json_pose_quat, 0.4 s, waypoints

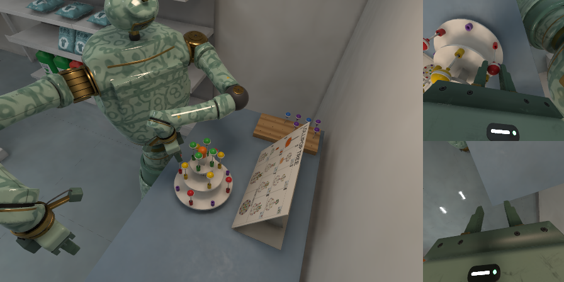R 498 -428 304, 0 2 -100, 92 40 1, 45. L 312 -24 155, 6 19 -98, -96 26 0, 26. Base. Camera 856 -257 892, -54 39 -74, 58 81 1
{"right": {"position": [0.498, -0.428, 0.304], "rotation": [0.005, -0.549, -0.836, -0.007], "gripper": 0.045}, "left": {"position": [0.312, -0.024, 0.155], "rotation": [0.081, -0.604, 0.791, 0.059], "gripper": 0.026}, "base": [0.000, 0.000, 0.000]}

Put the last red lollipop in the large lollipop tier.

{"right": {"position": [0.497, -0.428, 0.304]}, "left": {"position": [0.312, -0.023, 0.149], "rotation": [0.081, -0.606, 0.790, 0.058], "gripper": 0.023}}
